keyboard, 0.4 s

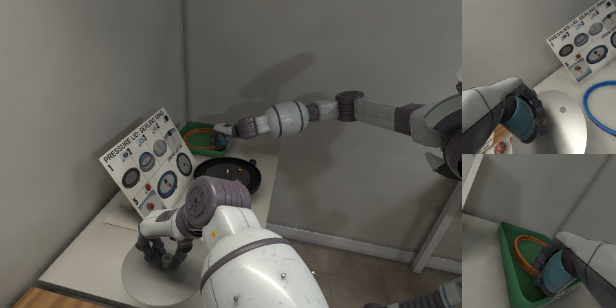R -38 705 1232, -25 94 25, -56 -35 75, 4, tips 22 48 150, 33 73 156, 10 73 157. L -116 532 427, -4 100 2, 94 4 -34, 17, tips 21 -39 153, 33 -78 154, 8 -74 154. Camera 730, 2 52 85, 100 -5 0

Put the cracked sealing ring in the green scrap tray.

R> z14 thumb 0 -10 1 index 1 9 0 middle -1 9 -1 L> x15
